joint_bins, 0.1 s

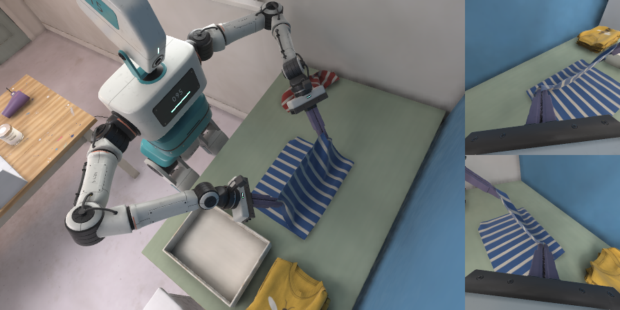R joints 111 45 -123 110 -109 25 35, 565 -85 133, 52 51 -68, 70 -71 0, 2. L joints 76 66 -81 115 61 -43 -151, 576 214 134, 67 -36 -65, -48 -88 0, 2. Torso joints 300. Base. Camera 770 -321 1004, -43 30 -85, 80 57 -20

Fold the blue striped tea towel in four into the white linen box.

123 132 130 136 114 133 139 1 125 131 127 134 122 127 133 0 128 128 128 128
